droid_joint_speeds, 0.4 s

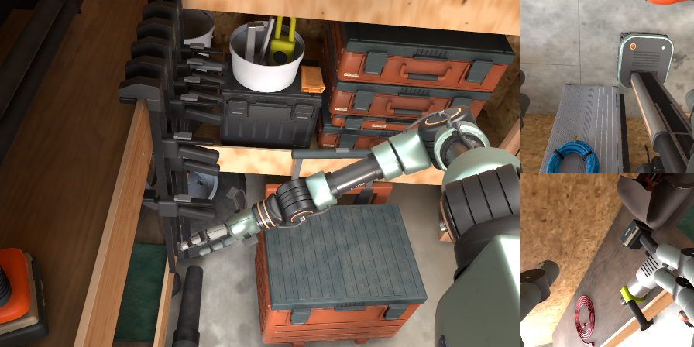R joints -37 59 104 -139 -1 -12, 460 -419 1015, 86 22 -46, -32 -48 -82, 80, tips 0 -49 146, 12 48 147, -12 48 147. L joints 14 125 137 125 -75 128, 314 325 1334, 0 0 -100, 0 -100 0, 126, tips 0 75 145, 12 -74 147, -12 -74 147. Torso joints 895. Camera 389 95 1901, -6 -63 -77, -100 -1 8

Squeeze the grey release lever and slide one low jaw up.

[-0.05, -0.13, -0.14, 0.08, -0.24, -0.10, 0.37, 0.000, 0.000, 0.000, 0.000, 0.000, 0.000, 0.000, 0.000, 0.000, 0.00, 0.00, 0.00, 0.00, 0.00, 0.00, 0.00, 0.000, 0.000, 0.000, 0.000, 0.000, 0.000, 0.000, 0.000, 0.000, 0.000]
